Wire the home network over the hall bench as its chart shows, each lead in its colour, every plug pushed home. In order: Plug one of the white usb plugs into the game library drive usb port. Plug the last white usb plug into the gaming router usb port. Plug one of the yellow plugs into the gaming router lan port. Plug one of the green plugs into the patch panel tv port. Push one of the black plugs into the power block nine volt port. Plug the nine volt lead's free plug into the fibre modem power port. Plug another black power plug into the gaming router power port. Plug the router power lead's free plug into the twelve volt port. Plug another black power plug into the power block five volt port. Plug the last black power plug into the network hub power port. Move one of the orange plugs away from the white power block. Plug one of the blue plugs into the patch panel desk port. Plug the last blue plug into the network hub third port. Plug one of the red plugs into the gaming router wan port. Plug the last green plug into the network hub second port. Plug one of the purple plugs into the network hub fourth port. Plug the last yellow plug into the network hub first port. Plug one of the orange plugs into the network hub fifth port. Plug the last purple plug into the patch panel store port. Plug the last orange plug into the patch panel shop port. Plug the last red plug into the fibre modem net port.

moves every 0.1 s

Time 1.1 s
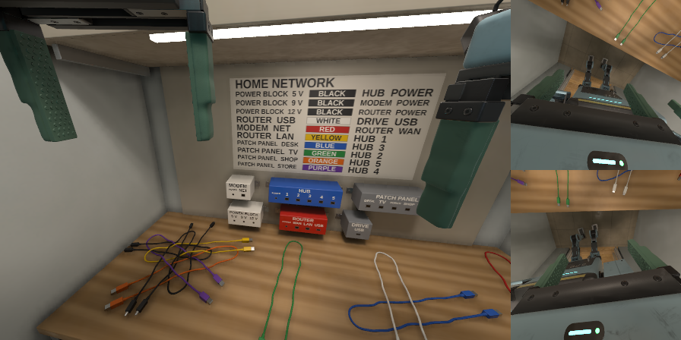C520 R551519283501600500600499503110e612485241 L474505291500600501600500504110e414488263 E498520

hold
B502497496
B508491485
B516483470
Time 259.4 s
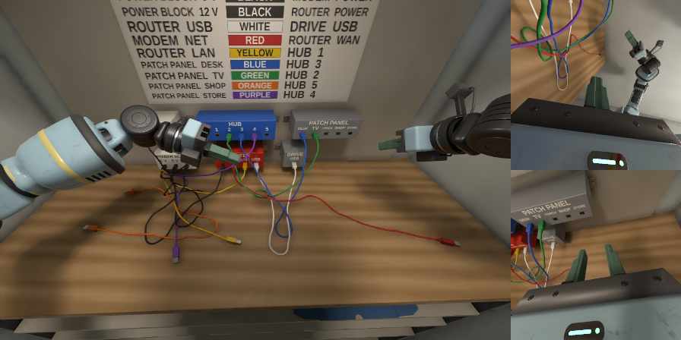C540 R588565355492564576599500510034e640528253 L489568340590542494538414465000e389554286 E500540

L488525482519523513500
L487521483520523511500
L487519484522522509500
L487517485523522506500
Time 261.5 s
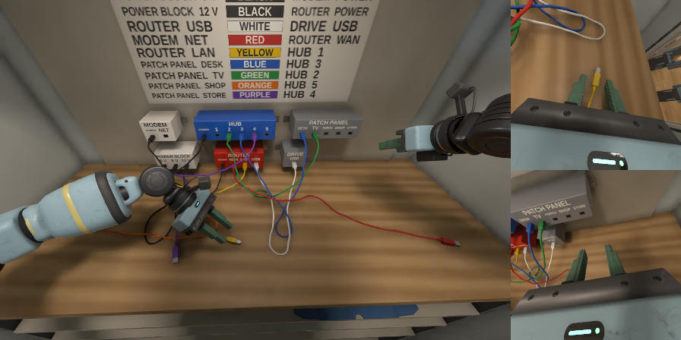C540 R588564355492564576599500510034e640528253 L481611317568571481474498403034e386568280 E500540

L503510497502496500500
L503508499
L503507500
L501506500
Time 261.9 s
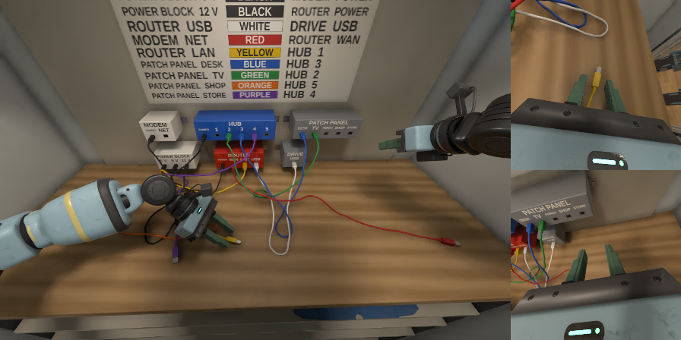C540 R588564355492564576599500510034e640528253 L482614317568571484477500403034e385570278 E500540

hold
L500501499
hold
hold
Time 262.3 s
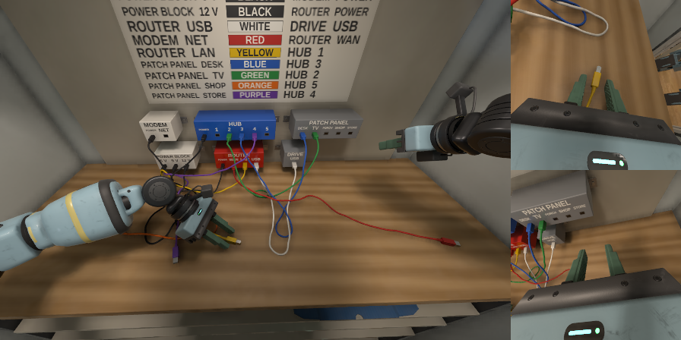C540 R588564355492564576599500510034e641528253 L483615316568571484477500403034e385570278 E500540

L500501501e499497501
L500502501
L500502500
hold
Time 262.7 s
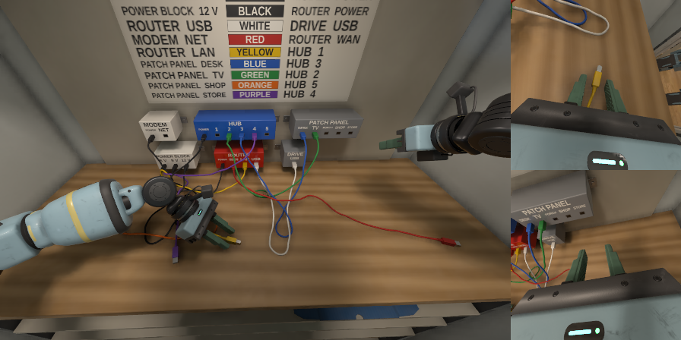C540 R588564355492564576599500510034e641528252 L483615316568571484477500403034e385570279 E500540

hold
hold
L500502500
L500503500
hold
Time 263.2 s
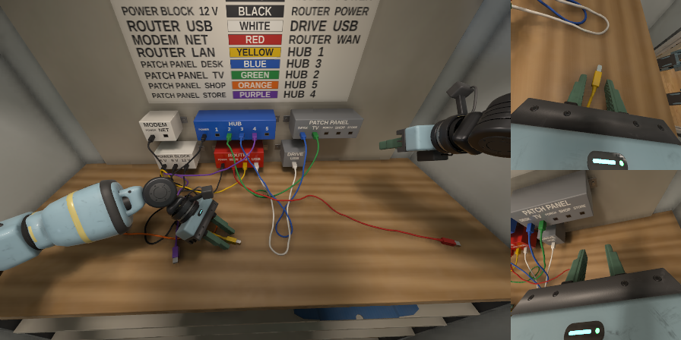C540 R589564355492564576599500510034e641528253 L483616316569571484477500403034e385570279 E500540

hold
L506501499500500500500
L510500497
L509500497
L504500499
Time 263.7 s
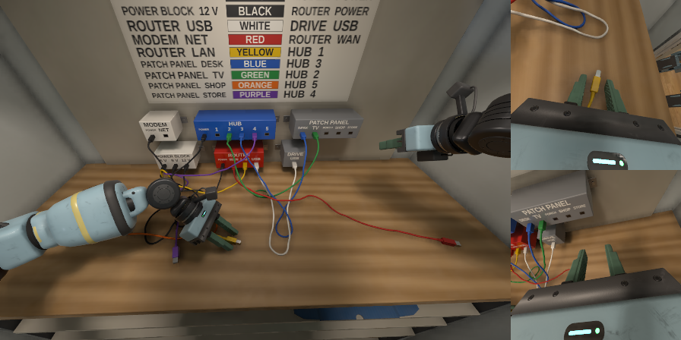C540 R589564355492564576599500510034e640528252 L485616316569571484477500403034e386570279 E500540

hold
hold
L500500500500500500466
L500501500
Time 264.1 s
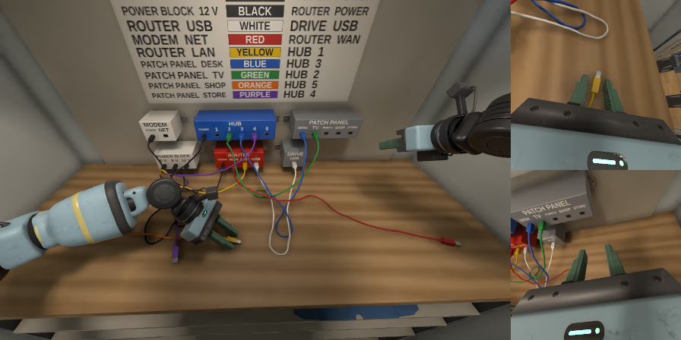C540 R588564355492564576599500510034e641528252 L485616316569571484477500403021e387570280 E500540

hold
hold
hold
hold
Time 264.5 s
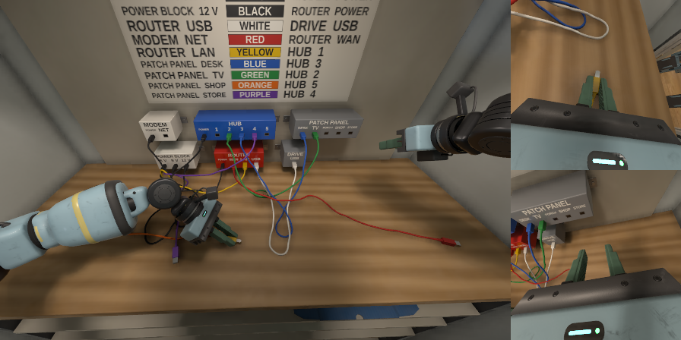C540 R588564355492564576599500510034e641528252 L485616316569571484477500403012e387570280 E500540

hold
hold
L500501500500500500510
L500501500500500500506
L500501500
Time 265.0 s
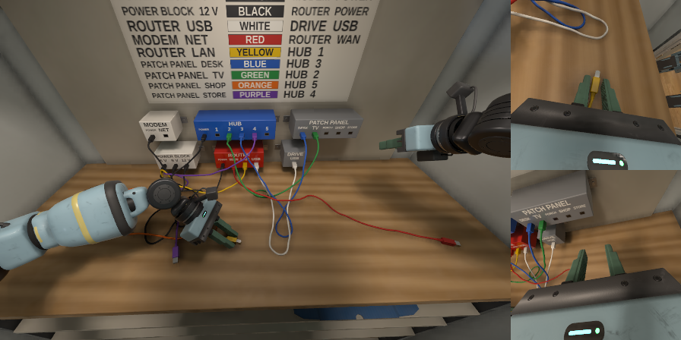C540 R588564355492564576599500510034e641528253 L485616316569571484477500403021e387571280 E500540

hold
L497501501
L493501502
L491501503
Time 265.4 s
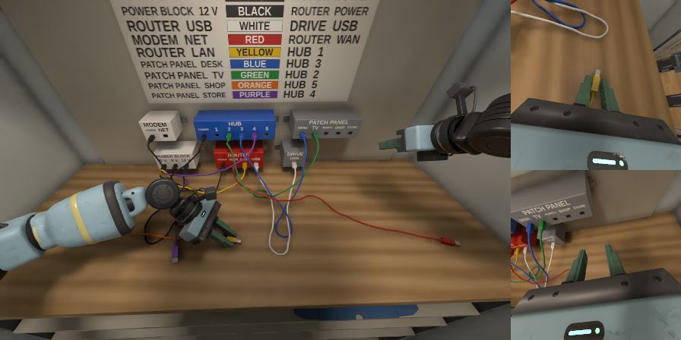C540 R588564355492564576599500510034e640528253 L484616316569571484477500403018e386571279 E500540

hold
hold
hold
hold
L499501500500500501482
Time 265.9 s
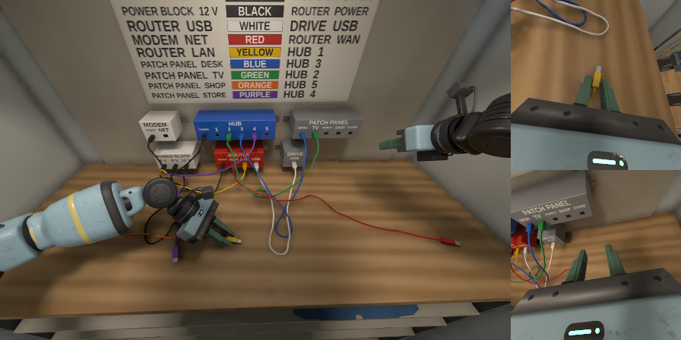C540 R588564355492564576599500510034e640528253 L483616316569571484477500403018e385571278 E500540

hold
hold
hold
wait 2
L494491501
